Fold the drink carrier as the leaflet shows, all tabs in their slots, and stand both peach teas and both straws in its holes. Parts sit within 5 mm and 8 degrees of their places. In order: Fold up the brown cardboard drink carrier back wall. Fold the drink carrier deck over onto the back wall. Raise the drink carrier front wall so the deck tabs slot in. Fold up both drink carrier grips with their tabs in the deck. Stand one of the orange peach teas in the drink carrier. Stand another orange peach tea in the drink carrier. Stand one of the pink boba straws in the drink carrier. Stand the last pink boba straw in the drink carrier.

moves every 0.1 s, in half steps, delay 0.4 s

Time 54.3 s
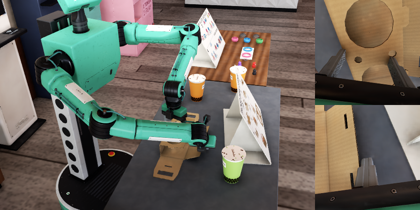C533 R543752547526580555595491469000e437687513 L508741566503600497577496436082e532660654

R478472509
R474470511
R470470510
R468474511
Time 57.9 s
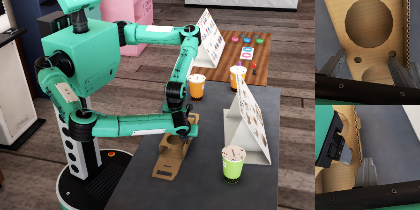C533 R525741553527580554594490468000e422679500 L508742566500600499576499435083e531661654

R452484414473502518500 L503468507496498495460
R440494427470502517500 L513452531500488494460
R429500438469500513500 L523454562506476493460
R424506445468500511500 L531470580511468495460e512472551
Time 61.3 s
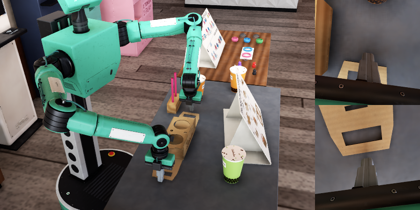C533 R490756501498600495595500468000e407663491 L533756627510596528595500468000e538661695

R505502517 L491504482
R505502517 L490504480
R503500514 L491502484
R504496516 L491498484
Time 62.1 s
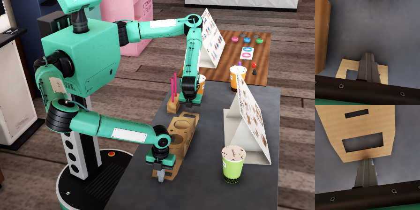C533 R491757503498600493594500467000e408663492 L533756626511595530595500468000e538661692

R505466524509498496500 L491464482483500505500
R506462526509498496500 L492460480481502506500
R508456529512500497500 L490456476479502506500
R508454531512500497500 L489452472477500507500e495484526
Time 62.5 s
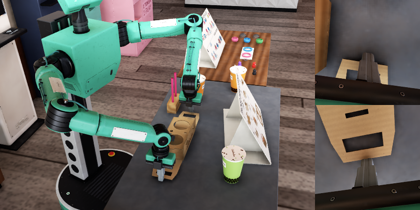C533 R491754503498600494594500467000e407662491 L533755625509596527595500468000e538660694

R511452537511500495500 L486448467477500507500
R511452539511498495500e503482503 L485448463475500508500
R514452544511498495500 L485452457475500508500
R514454546512500497500 L484454455475500508500
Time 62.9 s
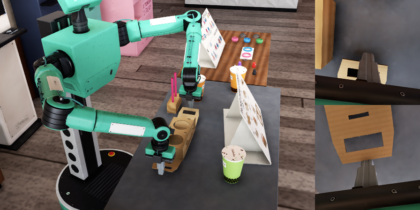C533 R491746505499600497594500467000e405659491 L532747624506598518595500468000e537658701

R514454550510500498500 L483456453479500506500
R515456552506500498500 L480458450483500505500
R515466552 L480466450
R515476552500500500500 L482474451498500501500e504488446
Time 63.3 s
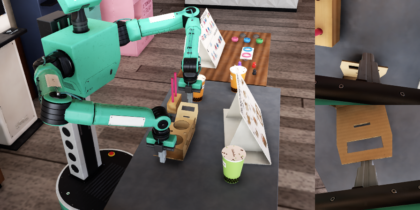C533 R494736512502600504595500468000e405655491 L530736617501600502595500468000e536655705

R513484542498500501500 L485484458502500499500e503486449
R511488532 L487490469
R506492526498500501500e522490513 L490492476502500499500
R505494522 L492494480
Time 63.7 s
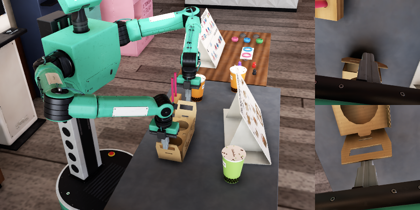C533 R497728522503600508595500468000e408652493 L526728607498600491595499468000e536654703

R504496520 L491496482
R503498518 L491498484
R503498518498500501500 L493496483
R505498517 L494498485
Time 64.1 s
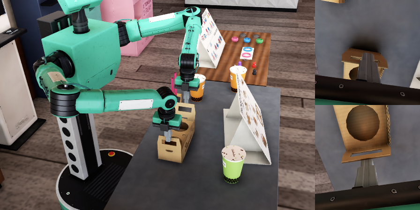C533 R500725530502600507595500468000e413649495 L524725599498600493595500468000e537651694

R503498512 L494498491
hold
hold
R496488495 L500488506
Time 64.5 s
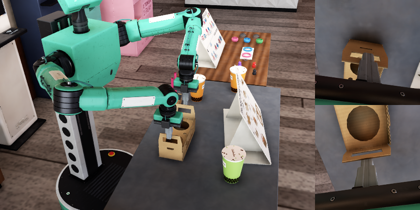C533 R501725534502600506595500468000e416648497 L522725595498600493595500468000e537651689

R494478490 L503478514
R491472482501500497500 L504472520
R490468480 L505468524500500500540
R492458486 L505456522500500500540e496480521
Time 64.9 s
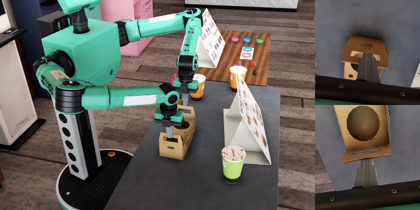C533 R502725535502600506595500468000e416648497 L522725594498600493595500468000e537651689

R492446490 L506446526500500500540e493474526
R476436477498500501500 L514458555502502499540e492484549
R456432462496500502500 L525478589504500498540e489500580
R446432451496500502500 L530490606504500498540e484508599
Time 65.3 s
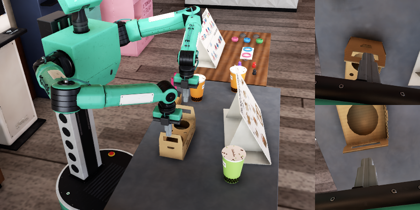C533 R500720532503600506595499468000e413647496 L523720597498600493595500468000e536649693

R441436446496500502500 L532494610504500498530e479510602
R439440445496500502500 L531496608504500500500
R441442444495500504500 L530496606504500500500
R441440444495500504500 L530496606504500498500
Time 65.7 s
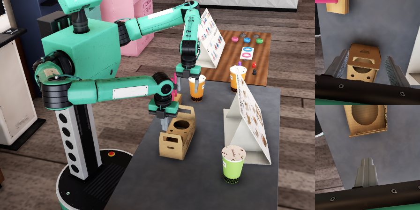C533 R495707526502600505595499468000e406641494 L527712609498600494595500468080e534646705

R441440446496500502500e444484495 L531496608506500498500e460518588
R449450454496500502500e452486498 L531498608e459518579
R460462466 L527506599504500498500e458522571
R479478480 L520528570504500498500
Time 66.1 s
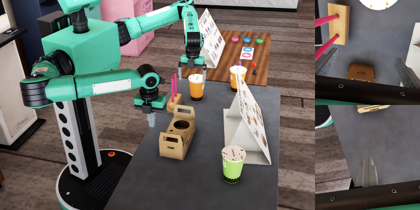C533 R481693513501600502595500468000e388637491 L535711635499600496595500468110e527650733

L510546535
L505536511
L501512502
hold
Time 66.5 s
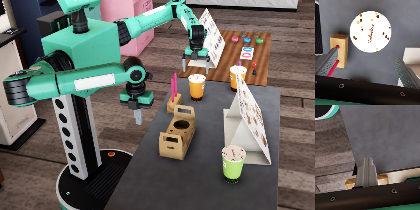C533 R472683504500600500595500468000e379634490 L541712657500600499595500468110e518655749

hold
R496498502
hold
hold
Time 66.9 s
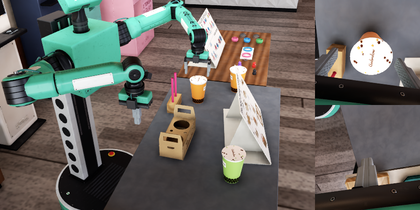C533 R472683504500600500595500468000e380634490 L542718659500600500595500468110e517656749

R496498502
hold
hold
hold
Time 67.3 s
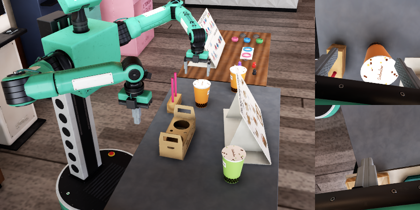C533 R472683504500600500595500468000e379634490 L542718659500600500595500468110e517656750

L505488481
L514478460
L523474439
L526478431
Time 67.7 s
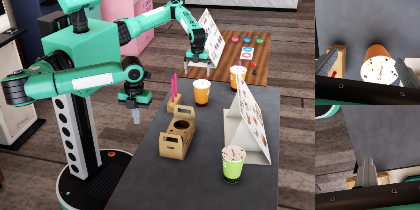C533 R471683504500600500595500468000e379634490 L542718659500600500595500468110e517656749

L518502448
L506530478e516500470
L501528497
hold
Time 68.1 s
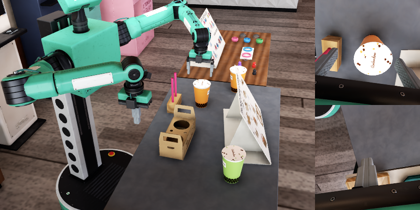C533 R471683504500600500595500468000e379634490 L546714649500600500595500468110e522654742

hold
hold
L497514499
L497530499
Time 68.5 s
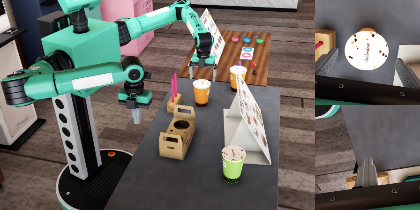C533 R471683504500600500595500468000e379634490 L548718644500600500595500468110e526653735

L496542502
L496546502
L498542501500500500500
L498536501
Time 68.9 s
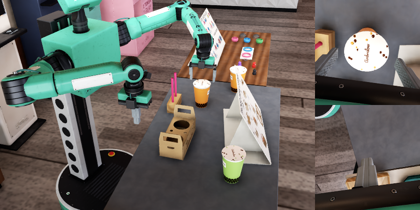C533 R471683504500600500595500468000e379634490 L548721644500600500595500468110e526654735

L497524499
L496514500
L498504501
hold
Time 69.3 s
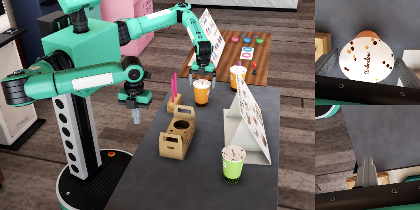C533 R471683504500600500595500468000e379634490 L548729644500600500595500468110e527657734

hold
L498498501500500500473
hold
hold
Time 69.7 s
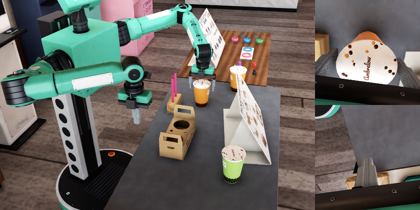C533 R471683504500600500595500468000e379634490 L548732644500600500595500468110e527658734

hold
hold
L498498501500500500493
hold
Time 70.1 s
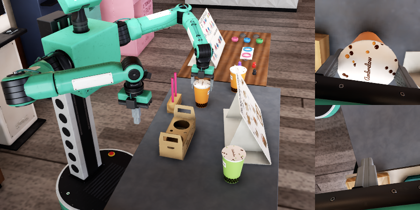C533 R471683504500600500595500468000e379634490 L548732644500600500595500468089e527658734

L498498501500500500504
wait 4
L498472501e499486498
L497444499e497476499
L490414491e497472499
L480400482e501468487
L464404465e507462474
L448420448e513462458
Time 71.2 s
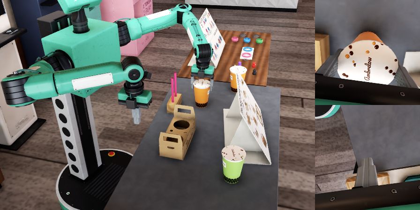C533 R472683504500600500595500468000e379635490 L548729644500600500595500468089e527656734

R497500499 L439428441e515460446
L440430442
L437432441
L437438439
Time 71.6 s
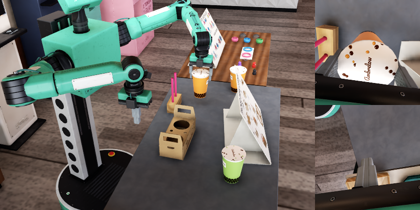C533 R471683504500600500595500468000e379635490 L544713640500600500595500468089e527650732

L432446435e510460429
L432456433e508460423
L428468430e505464418
L426478429e503470412
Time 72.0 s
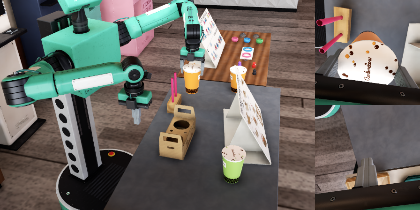C533 R471683504500600500595500468000e379635490 L529697626500600500595500468089e530640718

L426486429e501476407
L426492429e498478406
L424500429e492480402
L426506431e489486405
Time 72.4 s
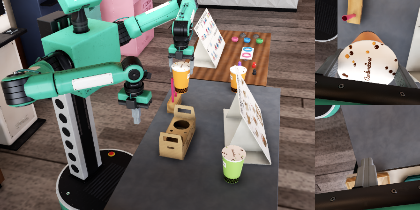C533 R471683504500600500595500468000e379634490 L516690613500600500595500468089e531634705

L439508441e488492418
L454506456
L474502478
hold
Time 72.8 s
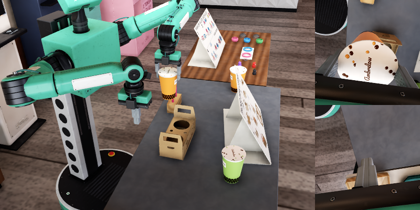C533 R471683504500600500595500468000e379634490 L500690597500600500595500468089e530628686

hold
hold
hold
hold
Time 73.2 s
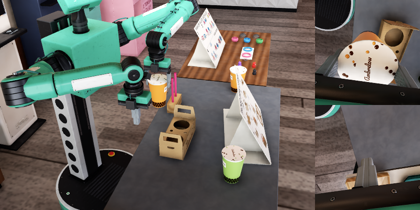C533 R471683504500600500595500468000e379635490 L490692587500600500595500468089e528627672

hold
hold
L498496505
hold
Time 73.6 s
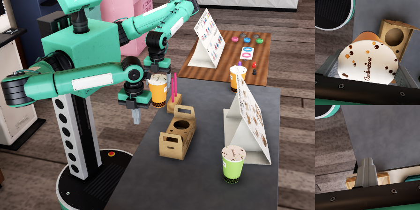C533 R471683504500600500595500468000e379635490 L490692587500600500595500468089e528627672

hold
hold
L526494494
L554494484
L580496474e506514498
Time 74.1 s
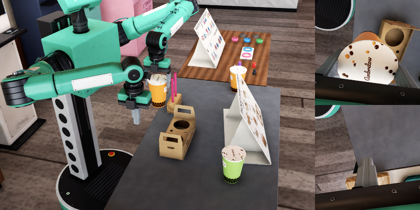C533 R471683504500600500595500468000e379635490 L490692587500600500595500468089e528627672

L594498471
L589514470
L576536475
L546566486e511540485
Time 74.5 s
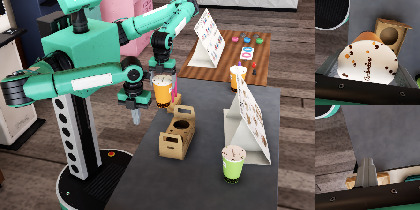C533 R471683504500600500595500468000e379635490 L500692584500600500595500468089e529629673

L514588497e511544485
L497592503e510544487
L495582504e508540488
L497568503
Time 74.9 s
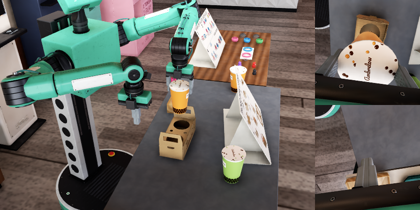C533 R471683504500600500595500468000e379635490 L516698578500600500595500468089e531634671

L497560503
L497552503
L498544505
L497534503
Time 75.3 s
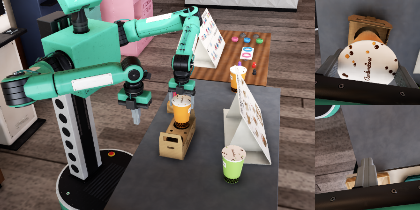C533 R471683504500600500595500468000e379635490 L517719578500600500595500468089e533645668

L499524503
L499510503
hold
hold
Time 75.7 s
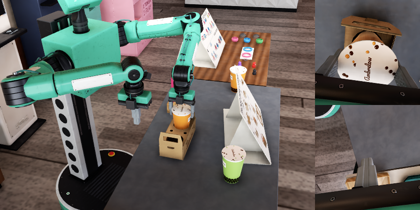C533 R471683504500600500595500468000e379635490 L516729578500600500595500468089e534650667

L499500503500500500521
hold
hold
hold
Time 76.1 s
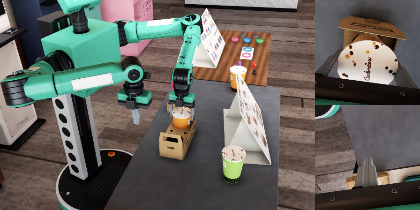C533 R471683504500600500595500468000e379635490 L516732578500600500595500468089e534652667

L499484503e497486499
L499456503
L502424506
L506404510
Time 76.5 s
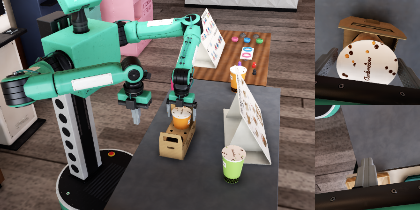C533 R471683504500600500595500468000e379635490 L516732578500600500595500468110e534652667

L520408528e497460536
L542430554e503470559
L561458575e507488581
L570482586e508504583
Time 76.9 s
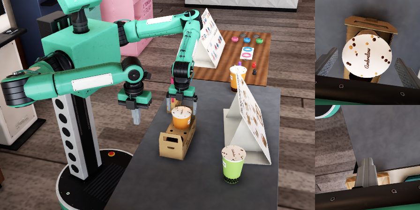C533 R471683504500600500595500468000e379635490 L517721578500600500595500468110e534647668

L570496588e505510582
L570500586e502512584
L570500586e498514581
L570500586e495514573
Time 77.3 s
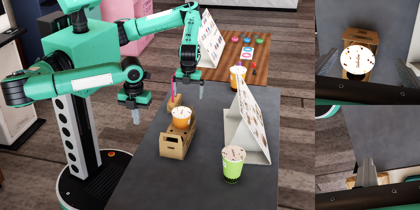C533 R471683504500600500595500468000e379635490 L527708590500600499595500468110e534641681

L570498588e493514572
L570498588e490516567
L570498588e489518563
L570500586e487514557
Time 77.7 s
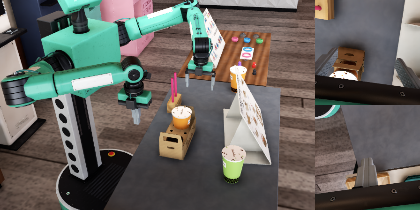C533 R471683504500600500595500468000e379635490 L544708611500600500595500468110e534643704

L571498585e486512551
L570498586e487514546
L570498586e487514542
L570500586e488512535
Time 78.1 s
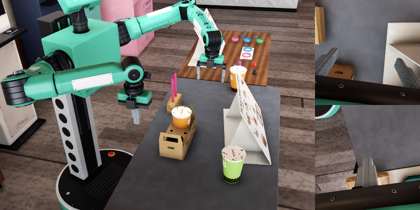C533 R471683504500600500595500468000e379635490 L560708629500600500595500468110e531647719

L570498586e489510531
L569498584e489510526
L570498586e492510518
L570498586e495510513
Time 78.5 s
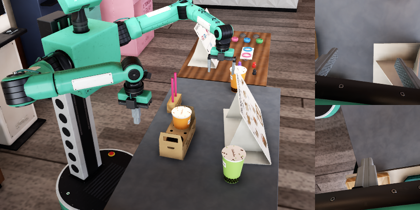C533 R471683504500600500595500468000e379635490 L573708645500600500595500468110e529649727

L571502584e500510504
L567512581e502510499
L552530563e503516497
L528548536e503520497
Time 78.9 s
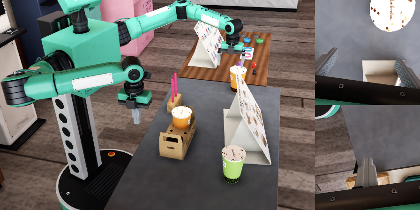C533 R471683504500600500595500468000e379635490 L589708664499600500595501468110e526651733

L509546511e504516494
L499522503e504506494
L497502499499500498500
hold
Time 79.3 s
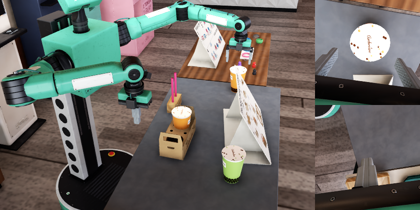C533 R471683504500600500595500468000e379634490 L602713679499600500595501468110e526654735

hold
hold
hold
L497496497
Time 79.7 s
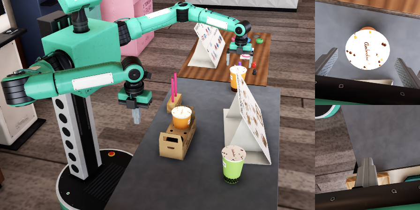C533 R471683504500600500595500468000e379634490 L602718679500600500595500468110e526655735

hold
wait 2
L498512501
L498528501
L498542501
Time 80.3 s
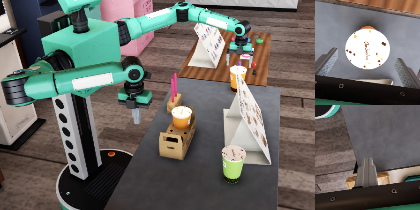C533 R471683504500600500595500468000e379634490 L602718679500600500595500468110e526655735

L499546503
L499544503
L498534501
L498522501
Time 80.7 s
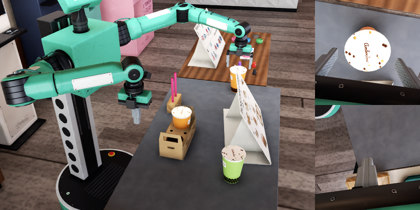C533 R471683504500600500595500468000e379634490 L602721679500600500595500468110e527657735

L498512501
hold
L497498499
L496498500500500500473
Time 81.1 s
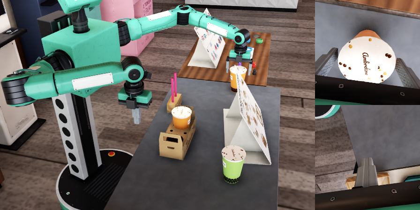C533 R472683504500600500595500468000e379634490 L603731679500600500595500468110e527661734

hold
L498496501
hold
hold
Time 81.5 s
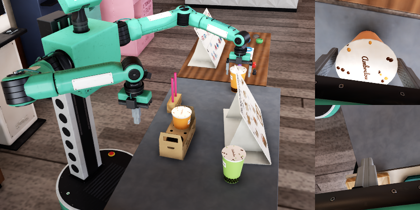C533 R471683504500600500595500468000e379634490 L603732679500600500595500468110e527661734

L497496499500500500492
hold
hold
hold
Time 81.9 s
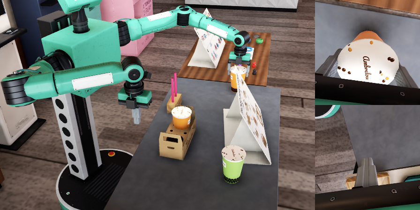C533 R471683504500600500595500468000e379634490 L602732679500600500595500468090e527661734

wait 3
L498468501e500486496
L497438499e498472496
L492406490
L485392478
L477394460
L471404445
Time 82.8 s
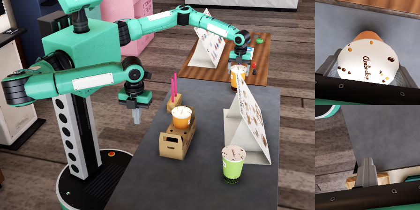C533 R472683504500600500595500468000e379635490 L603727679500600500595500468089e527658734

L468408437
L467410436e508462467
L465408436e510458461
L465408436e508460460
